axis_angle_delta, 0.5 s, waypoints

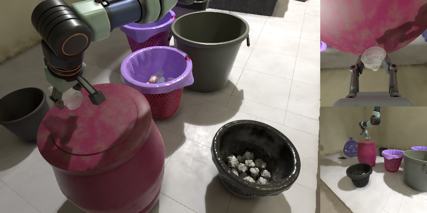R 375 -200 502, -3 -47 -88, 100 -5 0, 49. Camera 580 222 849, -58 -38 -72, -49 87 -6

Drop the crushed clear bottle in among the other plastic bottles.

position: -17.0 -5.3 0.0; rotation: 0.49 0.87 0.08 7.6; gripper: 4.4
